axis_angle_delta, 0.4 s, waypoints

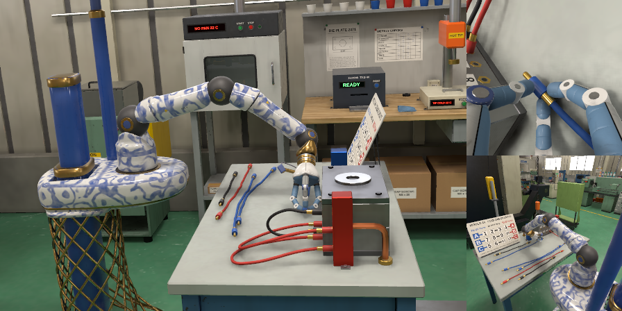R 626 -254 861, -10 -70 -71, 8 70 -71, 16, tips 0 -22 144, 12 6 144, -12 5 144. Base. Camera 492 -2077 1525, -4 97 -26, 100 3 -6

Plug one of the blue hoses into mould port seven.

position: 0.1 0.3 0.4; rotation: -0.99 0.13 0.00 15.4; gripper: 0.1; thumb: 0.0 0.1 0.0; index: -0.7 -0.2 -0.3; middle: 0.6 -0.2 -0.3
base: 0.0 0.0 0.0
